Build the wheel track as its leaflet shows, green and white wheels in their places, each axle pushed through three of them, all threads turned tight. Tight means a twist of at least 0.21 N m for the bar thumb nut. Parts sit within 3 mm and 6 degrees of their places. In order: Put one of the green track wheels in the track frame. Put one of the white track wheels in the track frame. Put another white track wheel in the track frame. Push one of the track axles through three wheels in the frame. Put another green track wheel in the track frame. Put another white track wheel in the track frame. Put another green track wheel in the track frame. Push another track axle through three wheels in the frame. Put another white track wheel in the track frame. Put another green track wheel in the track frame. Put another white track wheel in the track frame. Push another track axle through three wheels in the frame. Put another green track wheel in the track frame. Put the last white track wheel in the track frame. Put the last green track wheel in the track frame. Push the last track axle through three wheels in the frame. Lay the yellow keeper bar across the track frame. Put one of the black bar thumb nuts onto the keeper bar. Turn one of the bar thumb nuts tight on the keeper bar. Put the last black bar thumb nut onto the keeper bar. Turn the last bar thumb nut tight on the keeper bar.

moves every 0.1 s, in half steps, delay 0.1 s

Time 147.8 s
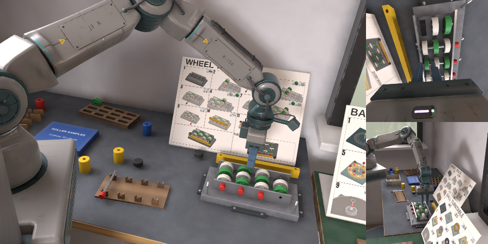C530 R557645447500600501473501404020e484541448

R384500571500504500500
R384500571
R385500573498502501500e410474541
R386500575498504501500e408480538
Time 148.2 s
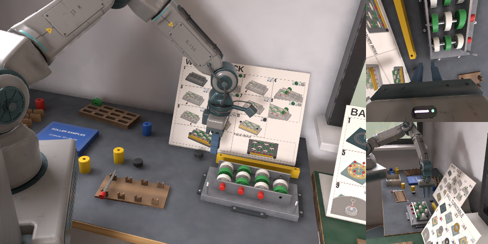C530 R532645462501600501471501404020e466531457

R386500575e410484532
R389498575501504502500e411486527
R391498579501504502500
R391500582500504500500
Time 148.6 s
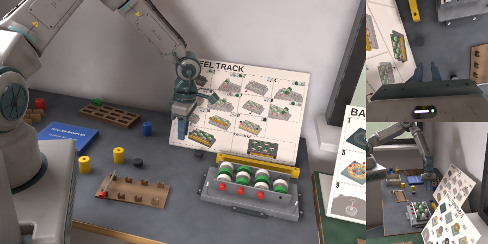C530 R508645478500600500468501405020e446527464

R392500583
R394500584500504500500
R395500586499504503500
R396500587499504503500
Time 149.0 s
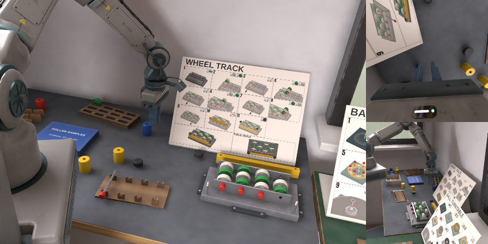C530 R486645496501600500465500406020e428527468

R398500589
R400500590500502500500e426530510
R401500591500504500500
R401500594
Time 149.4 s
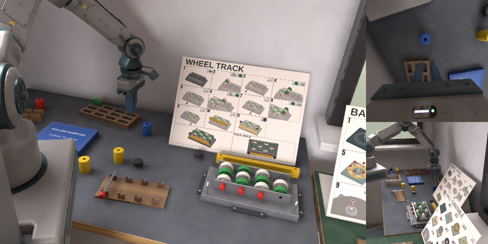C530 R464645515500600499463499407020e412532470

R401500594501504502500
R402500593
R402500593502504499500
R405500589
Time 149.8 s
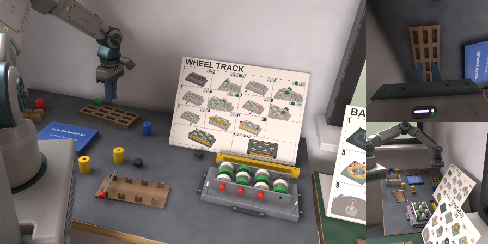C530 R443644535500600499461499408020e402540472

R425510570501502502500
R451518547
R479514523
hold
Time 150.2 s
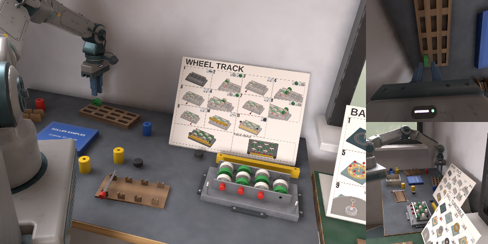C530 R429647548500600499459499409020e398551474

hold
hold
hold
hold
hold
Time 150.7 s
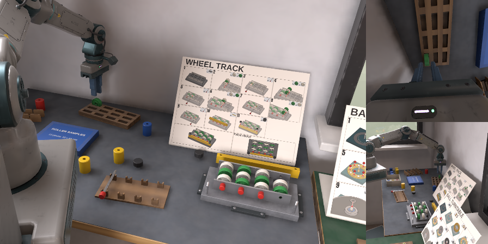C530 R429647548500600500459500409020e398552475

R500516500
R499532503e496530505
R498536501499500498500e495530503
R500526500
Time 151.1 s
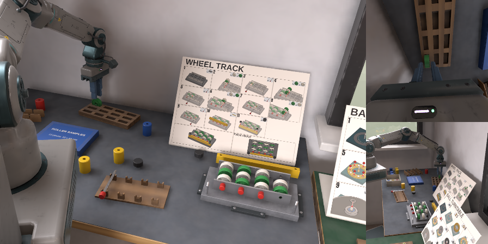C530 R429651549500600500459499409020e398554475

R502512499
hold
hold
R500500500500500500486
R500500500
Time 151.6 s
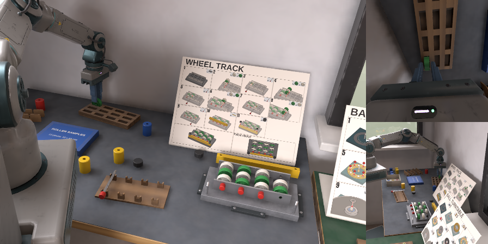C530 R429654549500600499459500409020e398557476

hold
hold
hold
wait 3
R500484500
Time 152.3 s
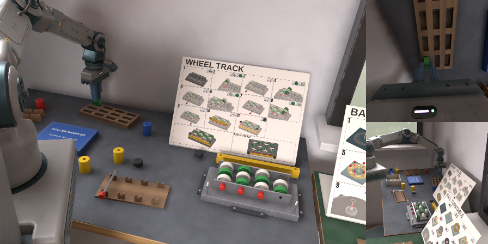C530 R429654549500600499459500409013e398557476

R502464499
R506432494
R518416484
R549436458
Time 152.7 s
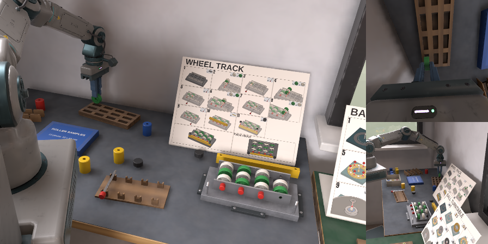C530 R429646548500600500459500409013e398552474

R579472430500498500500
R597494417500496500500e520448487
R599498413500496500500e529456489
R599500413e540460492
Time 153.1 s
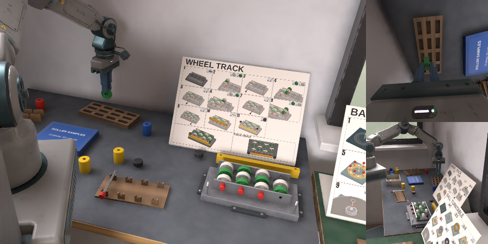C530 R444638536500600500461500408013e400538471

R601500412499496498500e547462492
R601500412e552468494
R599500413500496500500e559472492
R600500415
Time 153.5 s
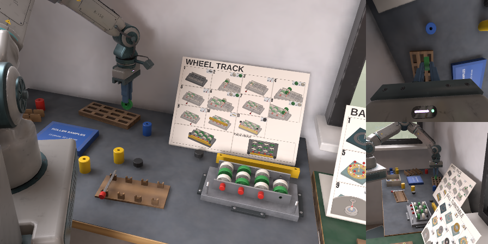C530 R465638517500600500463500407013e410530469

R603500415498496501500
R604500417
R603500420499496498500
R604500422
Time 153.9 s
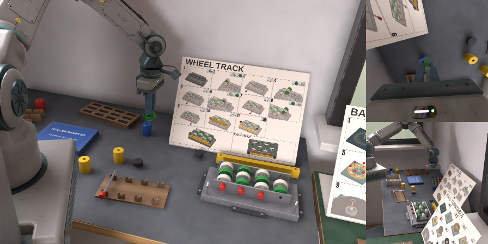C530 R486638499499600500466500406013e425525467

R607500422500496500500
R609500426e583508486
R609500426500498500500
R609500428499496498500
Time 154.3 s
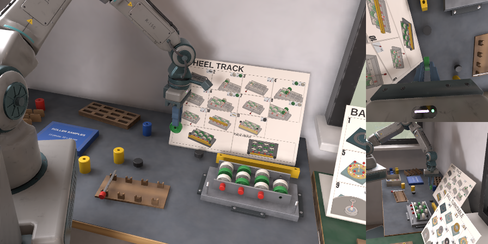C530 R509638483500600500468500405013e443525464

R611498429
R613500432502496499500
R613500432
R614500434500496500500
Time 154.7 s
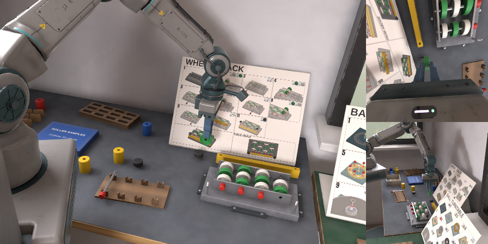C530 R533638468500600500471500404013e461529459

R614500434e585544462
R615500436502498499500e584550457
R615500436502496499500
R614500434
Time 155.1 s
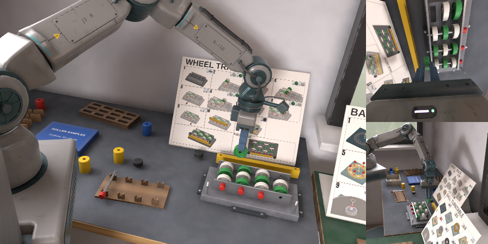C530 R557638454499600500473500404013e480538451

R608502438499496498500
R582510454
R551520473502498499500
R523530488
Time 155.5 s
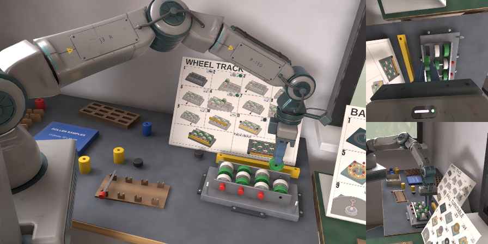C530 R579639442499600500475500403013e496550437

R507534496
R498522501
R498508501
hold
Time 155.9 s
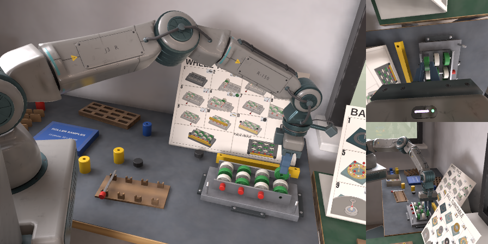C530 R582645440500600501476501403013e500555435

hold
hold
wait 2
R503502501
R503506501
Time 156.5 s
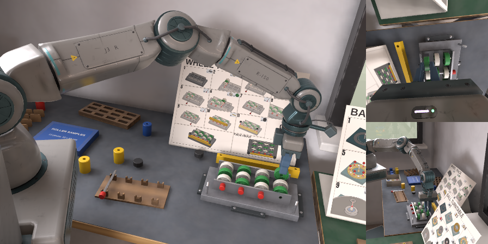C530 R582645440500600501476501403013e500555435

R503510501
R500510500
R500510500
R500508500
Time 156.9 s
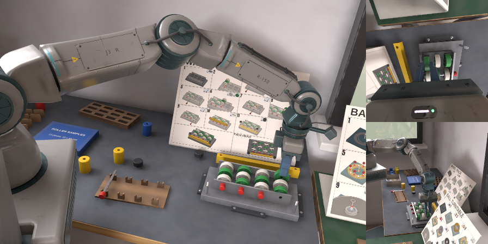C530 R582647440500600501476501403013e500557434

R500506500
hold
hold
hold
R500506500
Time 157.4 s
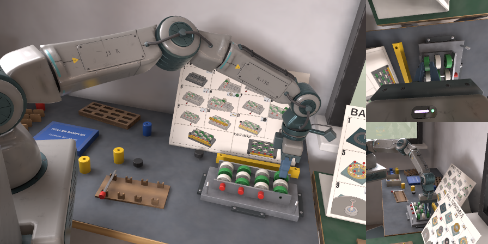C530 R582648440500600501476501403013e500558434

R500512500500500500510
R500510500500500500507
hold
hold
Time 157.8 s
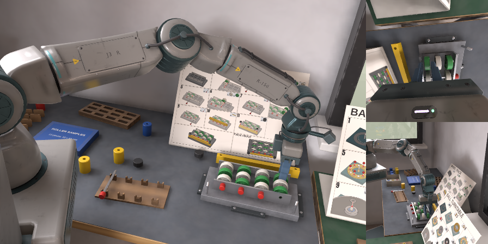C530 R582650440500600501476501403020e501559434

hold
hold
R500486500
R493476500500498500500
R458474493500484504500
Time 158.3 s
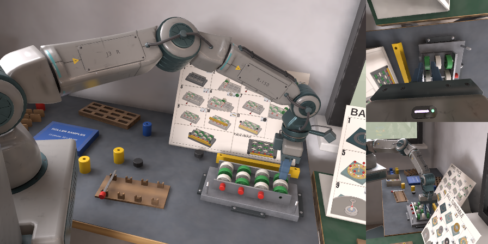C530 R582648440500600501476501403020e501558434

R418480485502468511500
R391486480503458512500e455418530
R378494477506452513503e453418522
R371500478507450515500
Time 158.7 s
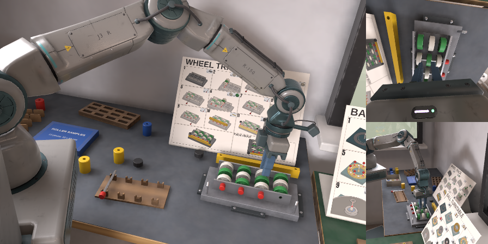C530 R565645437493600502499502400020e494545439

R370500477507450515500
R372498476508450514500
R370498477511450514500
R372498476511450514500e473442484
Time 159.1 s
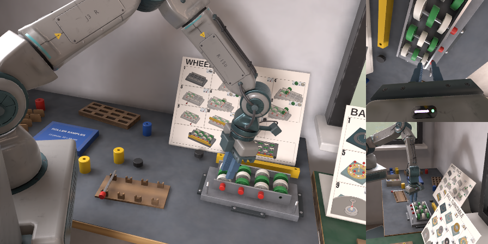C530 R538645432483598504535510407023e485528439

R372500476513450513500e475448482
R370500477513450513500
R372498476516452514503
R372498476517452513500
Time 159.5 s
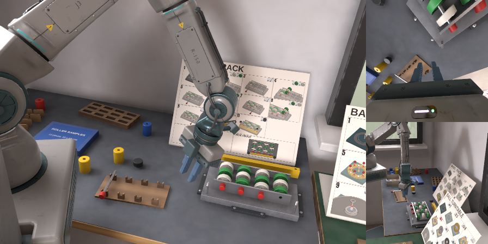C530 R510645427472596505564523426024e480516434

R372498476517452513500
R373498477520452513500
R375498476522454512500
R375498476522456512500e503482467
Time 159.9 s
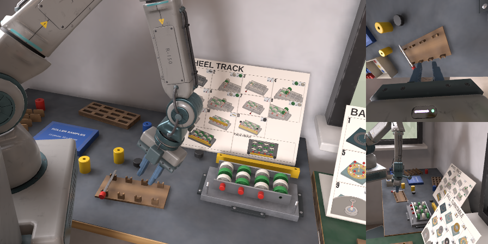C530 R483644422461592507582538457026e478508426

R383500478521458511500e507492472
R419512487514470508500
R460524492508486505500
R489534497
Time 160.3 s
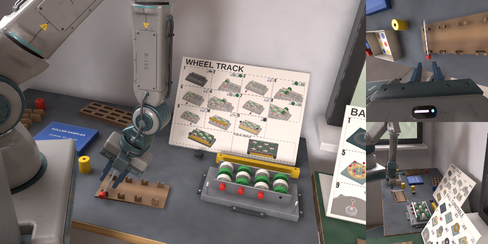C530 R463646419454588508587547484026e480506420

R497534499
R500520500500500500500
hold
R500502500
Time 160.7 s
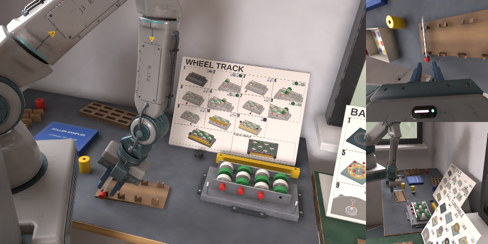C530 R462651418453588508587547485026e486512420

hold
hold
hold
hold
R492518502
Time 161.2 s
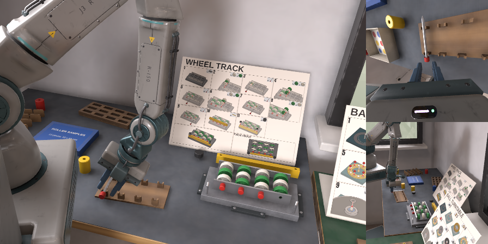C530 R462651418453588508587547485026e486512420

R482536504
R482540504
R483530503
R489516502
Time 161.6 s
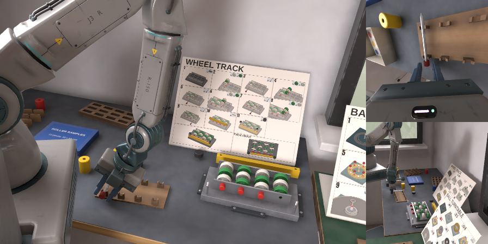C530 R459658419453588508587548485026e491518419

R496506500
hold
R500500500500500500481
hold
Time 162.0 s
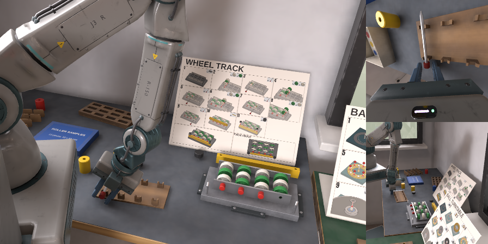C530 R458659419453588508587547485026e493520419

hold
hold
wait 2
R500484500
R503464501
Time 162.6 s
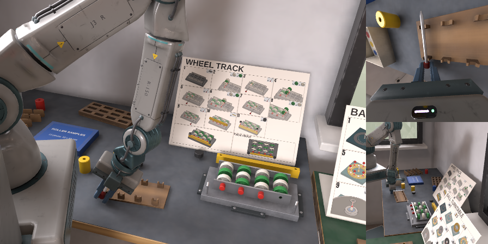C530 R458659419453588508587547485014e493520419

R511432498
R525412499501500497500
R565434495498500492500
R608472492495500489500e471480511
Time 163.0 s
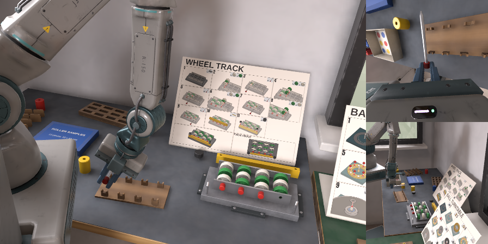C530 R462645419455589508588546485014e482507419

R635496490496502486500e500506512
R639502489497502483500
R636502489496504482500
R639502489496504482500
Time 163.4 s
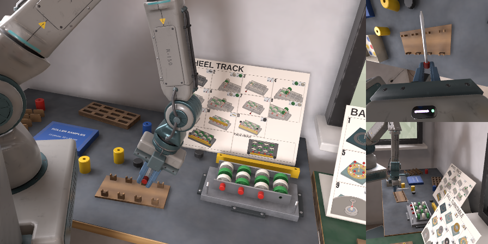C530 R490643417465593506592536482014e479506421

R640502491496502482500
R639502489497502483500
R637502490497504483500
R639502489497504480500e534542502
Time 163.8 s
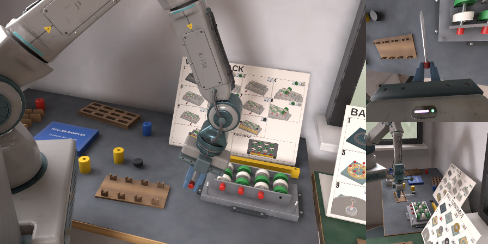C530 R519644415476597504595524479014e485512421

R639500489497502480500
R637500490498502482500
R639500489498504482500
R637502490498504482500
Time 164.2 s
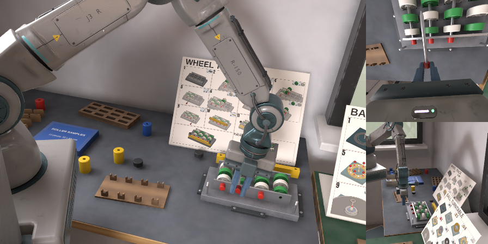C530 R549644413488599502597512477014e493521421

R627504492497502483500
R608508492498502485500
R563506496
R522502498
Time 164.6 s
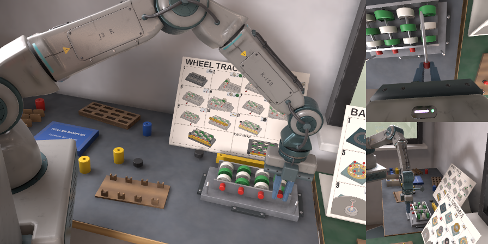C530 R573645411499600500597501475014e502534418

R501498502501500497500
hold
hold
hold
R500500500
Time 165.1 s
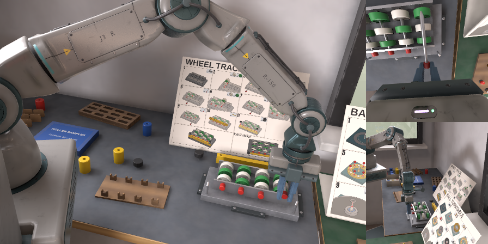C530 R574645411500600501597500475014e502536417

hold
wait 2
R490502464e499492494
R480504430e501482476
R478504415
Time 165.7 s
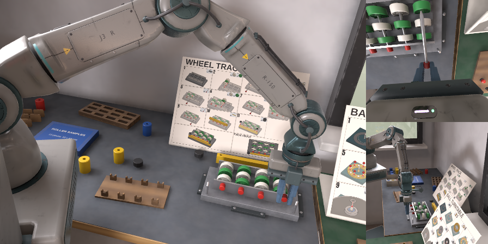C530 R573645406500600500597500475014e502535417

R479506421
R485518448498500501500
R493530476
R496540493
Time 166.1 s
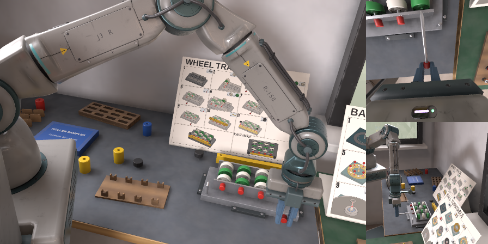C530 R569648392500600500597500475014e504532409

R500538500
R501526506
R505514511
R502506515
